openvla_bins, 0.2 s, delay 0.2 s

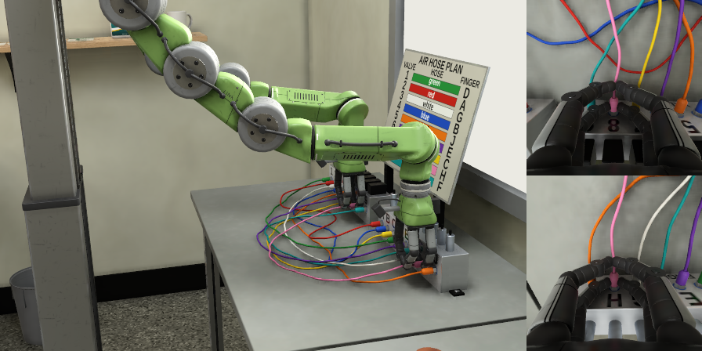R 313 180 1424, 4 96 28, -21 -27 94, 0, tips 18 -8 144, 18 4 143, -18 11 146, -18 -12 146. L 227 74 1800, 3 96 28, -21 -27 94, 0, tips 19 8 145, 18 -5 144, -18 -12 146, -18 11 146. Base. Camera 1429, -4 -96 -28

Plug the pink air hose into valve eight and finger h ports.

125 117 124 128 128 128 45 128 127 128 128 129 128 128 129 128 128 127 128 125 117 124 128 128 128 46 128 129 128 128 126 128 128 127 128 128 129 128 128 128 128
